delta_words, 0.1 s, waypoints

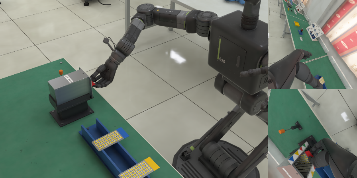R -196 833 1130, -71 13 -69, -8 96 26, 1, tips 16 38 124, 22 55 125, 5 53 124, -12 50 121, -28 51 109. L 350 550 707, -90 39 -17, -30 -28 91, 96, tips 15 12 123, 21 -106 124, 4 -106 125, -13 -107 122, -28 -104 102. Base. Camera 963, 0 61 79, 100 0 0

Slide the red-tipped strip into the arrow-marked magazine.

R right 8 away 6 tipaway 0 open 15t499492500i500508500m500508501r500507500l500511500 L right 1 B500500500
